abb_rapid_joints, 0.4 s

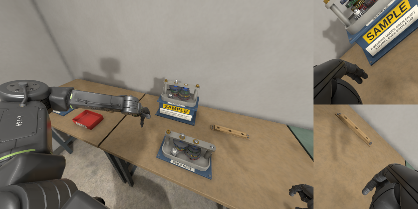R joints 105 102 -123 129 52 -46 41, 396 -389 81, 0 1 -100, 100 0 0, 18, tips 13 17 105, 13 61 106, 5 36 62, -8 34 56, -18 33 50. L joints 114 65 -127 124 52 -58 78, 496 260 131, 0 0 -100, -100 -9 0, 75, tips 13 4 104, 20 -83 105, 5 -83 105, -8 -34 55, -17 -33 50. Torso joints 774. Base. Camera 132 33 577, 73 31 -62, 39 -92 0
T_ROB_R: MoveAbsJ [104.6,101.8,-123.3,128.6,51.7,-46.1,41.4], vmax, fine, tool0;
T_ROB_R: g_MoveTo 18.3;
T_ROB_R: Set_thumb [12.9,17.5,104.8];
T_ROB_R: Set_index [13.1,60.5,106.0];
T_ROB_R: Set_middle [5.5,36.2,61.9];
T_ROB_R: Set_ring [-8.1,34.1,55.6];
T_ROB_R: Set_little [-17.6,32.6,50.1];
T_ROB_L: MoveAbsJ [113.6,64.6,-126.9,123.6,51.6,-58.0,77.9], vmax, fine, tool0;
T_ROB_L: g_MoveTo 74.6;
T_ROB_L: Set_thumb [12.6,4.4,104.5];
T_ROB_L: Set_index [20.1,-83.0,105.4];
T_ROB_L: Set_middle [4.7,-82.7,105.4];
T_ROB_L: Set_ring [-8.0,-34.2,55.1];
T_ROB_L: Set_little [-17.5,-32.6,49.9];
Set_torso [774.5];
Set_base [0.0,0.0,0.0];

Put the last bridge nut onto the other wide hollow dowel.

T_ROB_R: MoveAbsJ [100.8,105.9,-122.5,122.7,57.1,-38.8,29.7], vmax, fine, tool0;
T_ROB_R: g_MoveTo 18.2;
T_ROB_R: Set_thumb [13.0,16.7,104.7];
T_ROB_R: Set_index [12.7,61.0,106.0];
T_ROB_R: Set_middle [5.5,36.3,61.5];
T_ROB_R: Set_ring [-8.1,34.1,55.7];
T_ROB_R: Set_little [-17.4,32.7,50.2];
T_ROB_L: MoveAbsJ [113.6,64.5,-126.9,123.5,51.6,-58.0,77.9], vmax, fine, tool0;
T_ROB_L: g_MoveTo 74.4;
T_ROB_L: Set_thumb [12.5,4.3,104.5];
T_ROB_L: Set_index [20.0,-83.1,105.4];
T_ROB_L: Set_middle [4.7,-83.1,105.4];
T_ROB_L: Set_ring [-8.1,-34.2,55.3];
T_ROB_L: Set_little [-17.2,-32.6,49.9];
